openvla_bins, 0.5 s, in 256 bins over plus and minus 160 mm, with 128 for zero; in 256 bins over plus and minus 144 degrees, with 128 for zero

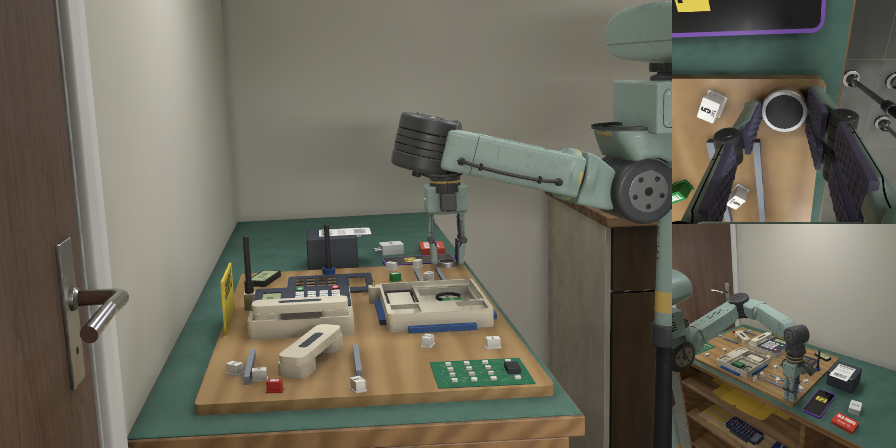R 232 64 1793, 5 98 18, 100 -5 1, 39. Base. Camera 436, -5 -98 -18

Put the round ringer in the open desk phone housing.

128 128 128 128 128 128 68 128 128 128
